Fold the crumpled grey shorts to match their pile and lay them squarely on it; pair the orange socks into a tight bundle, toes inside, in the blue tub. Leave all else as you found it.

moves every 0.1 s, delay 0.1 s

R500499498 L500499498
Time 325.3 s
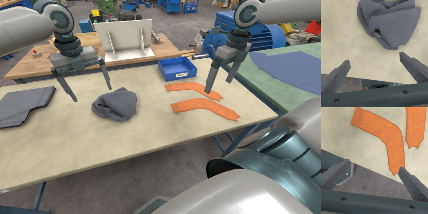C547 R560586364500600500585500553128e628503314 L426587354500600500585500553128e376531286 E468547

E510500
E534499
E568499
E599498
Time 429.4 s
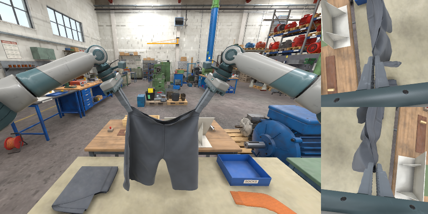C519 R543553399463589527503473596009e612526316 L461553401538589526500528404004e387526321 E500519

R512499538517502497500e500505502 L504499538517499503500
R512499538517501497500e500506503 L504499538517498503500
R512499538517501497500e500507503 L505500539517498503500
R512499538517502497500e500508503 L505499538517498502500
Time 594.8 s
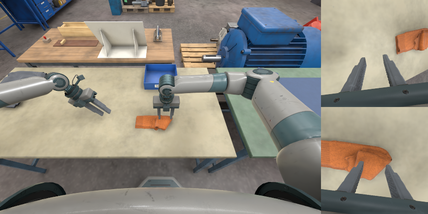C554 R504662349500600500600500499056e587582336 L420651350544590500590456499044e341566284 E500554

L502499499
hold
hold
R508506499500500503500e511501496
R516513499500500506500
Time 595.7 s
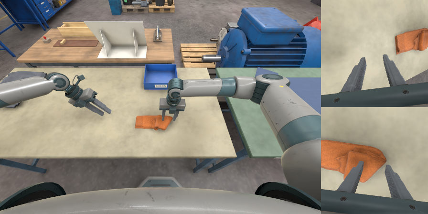C554 R510669349489599500599511499056e598586330 L420651350544590500590456499044e341566285 E500554

R506514499500500507500
R503513499
R501511500
R501510499
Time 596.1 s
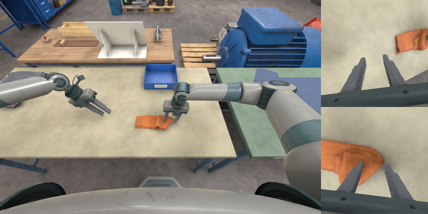C554 R511673349484599500599516499056e602589327 L420651350544590500590456499044e341566285 E500554

hold
hold
hold
R499502499500500499491
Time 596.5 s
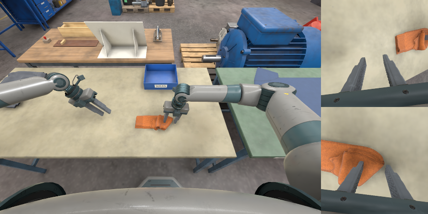C554 R511674349484599500599516499054e602590327 L420651350544590500590456499044e341566285 E500554

R497502499500500499482
R496502499
R496503499500500499490
R495503499
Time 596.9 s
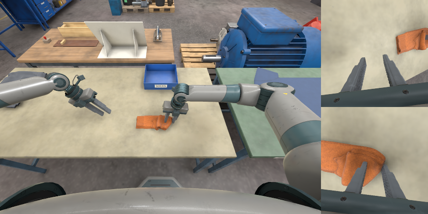C554 R510674349484599500599516499029e601590327 L420651350544590500590456499044e341566285 E500554

R495503499500500499492
R494503498
R494504498500500499490
R494504498
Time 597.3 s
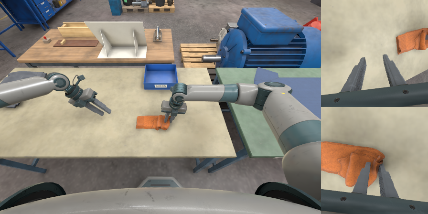C554 R507673349484599500599516499013e599590328 L420651350544590500590456499044e341566285 E500554

R495504498500500499493
R494504498
R494504498
R495504498500500500500
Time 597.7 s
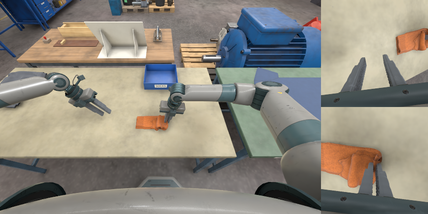C554 R505673349484599500599516500008e597590329 L420651350544590500590456499044e341566285 E500554

hold
hold
hold
hold
L501499499
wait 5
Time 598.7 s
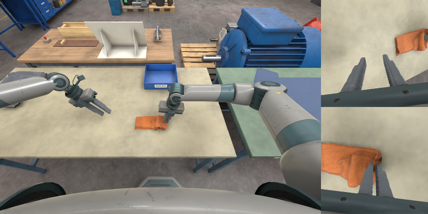C554 R505673349484599500599516500008e597591329 L420651350544590500590456499044e341566285 E500554

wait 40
R499499498500500496500
R498494498500500493500
R496490498500500490500
R495487499500500489500
R494486498500500488500e467485517
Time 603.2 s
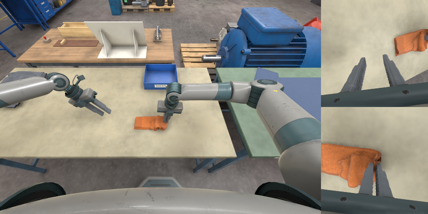C554 R504671349491600500600509500007e591588332 L420651350544590500590456499044e341566285 E500554

R493486498500500488500
R493488498500500487500
R492490499500500486500
R490492499500500485500
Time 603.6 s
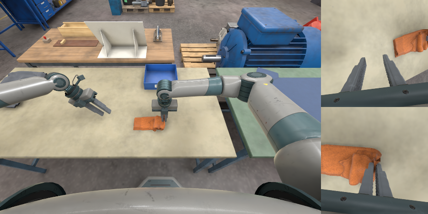C554 R502668348505600500600495499007e580584337 L420651350544590500590456499044e341566285 E500554

R488492499500500484500
R487492499500500484500
R486493498500500484500
R487494499500500484500
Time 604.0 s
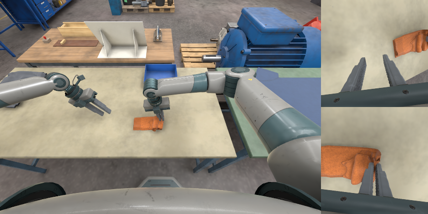C554 R498665348522598500598478499007e564582340 L420651350544590500590456499044e341566285 E500554

R487495499500500484500
R487497499501500485500e448493500
R488498498501500486500e450491499
R488500498501500487500e452490497
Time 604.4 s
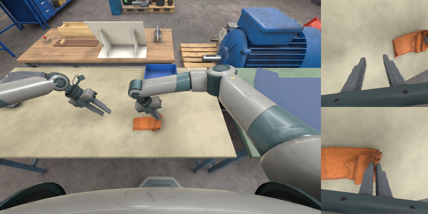C554 R493664348539592499592461499007e547580341 L420651350544590500590456499044e341566285 E500554

R489501499500500488500e453493495
R489502499500500488500e454497492
R489503499500500488500
R489504499500500488500
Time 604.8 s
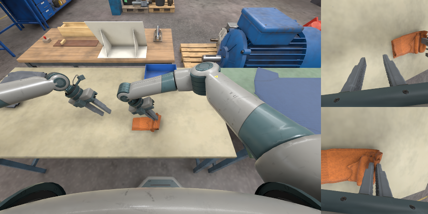C554 R489665348553585499585447499006e533578339 L420651350544590500590456499044e342566285 E500554

R490505498501500488500
hold
hold
R500500499
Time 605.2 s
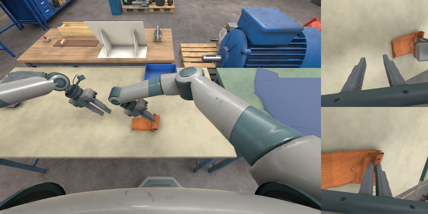C554 R487667348561579499579439499006e523581335 L420651350544590500590456499044e342566285 E500554

hold
hold
hold
hold
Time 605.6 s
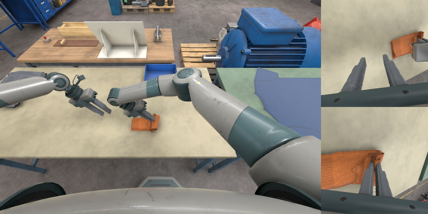C554 R486667348561579500579439499006e523581335 L420651350544590500590456499044e342566285 E500554

hold
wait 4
R501494498 L496497498
R500490498500500501500 L491495498
R499487497 L487494497
